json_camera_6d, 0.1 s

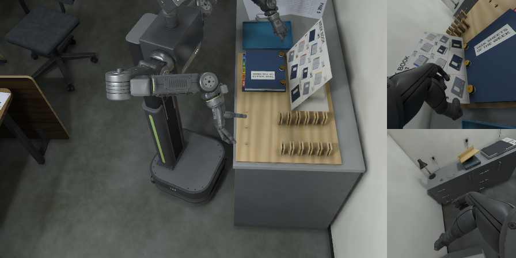R 160 -1 1331, 87 41 27, -41 91 -8, 81, tips 13 -10 103, 18 89 104, 3 90 105, -11 90 102, -24 88 86. L 480 -503 2096, 30 53 79, -38 -69 61, 29, tips 13 -11 91, 13 -68 92, 6 -36 62, -8 -34 56, -18 -33 50. Base. Camera 1624, -8 -56 -82
{"right": {"position": [0.160, -0.001, 1.331], "rotation": [0.283, 0.040, -0.958, -0.406, 0.910, -0.083], "gripper": 0.081, "thumb": [0.013, -0.010, 0.103], "index": [0.018, 0.089, 0.104], "middle": [0.003, 0.090, 0.105], "ring": [-0.011, 0.090, 0.102], "little": [-0.024, 0.088, 0.086]}, "left": {"position": [0.480, -0.503, 2.096], "rotation": [-0.873, 0.488, 0.009, -0.381, -0.694, 0.611], "gripper": 0.029, "thumb": [0.013, -0.011, 0.091], "index": [0.013, -0.068, 0.092], "middle": [0.006, -0.036, 0.062], "ring": [-0.008, -0.034, 0.056], "little": [-0.018, -0.033, 0.050]}, "base": [0.000, 0.000, 0.000]}

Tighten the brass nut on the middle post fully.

{"right": {"position": [0.160, -0.001, 1.331], "rotation": [0.283, 0.041, -0.958, -0.407, 0.910, -0.081], "gripper": 0.081, "thumb": [0.013, -0.010, 0.103], "index": [0.018, 0.089, 0.104], "middle": [0.003, 0.090, 0.105], "ring": [-0.011, 0.090, 0.102], "little": [-0.024, 0.088, 0.086]}, "left": {"position": [0.475, -0.560, 2.107], "rotation": [-0.841, 0.535, 0.082, -0.368, -0.676, 0.638], "gripper": 0.029, "thumb": [0.013, -0.011, 0.091], "index": [0.012, -0.068, 0.091], "middle": [0.006, -0.037, 0.062], "ring": [-0.008, -0.034, 0.056], "little": [-0.018, -0.033, 0.050]}, "base": [0.000, 0.000, 0.000]}
